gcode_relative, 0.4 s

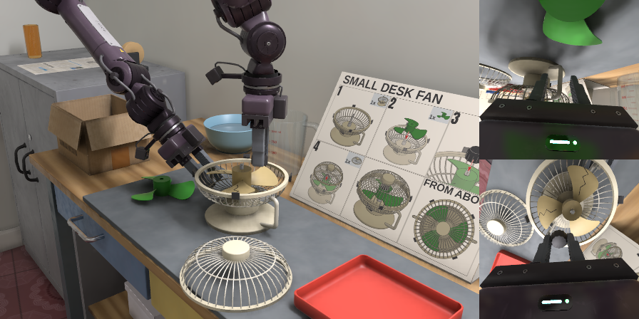R 548 -75 159, 0 0 -100, 63 78 0, 29. L 513 70 62, 50 -50 -71, 70 71 0, 40. Base. Camera 141 -818 483, 41 84 -36, 90 -44 0

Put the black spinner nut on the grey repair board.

T1 G91 G1 X25.2 Y-86.0 Z-8.6 A0.1 B0.1 C-13.5 S0.4
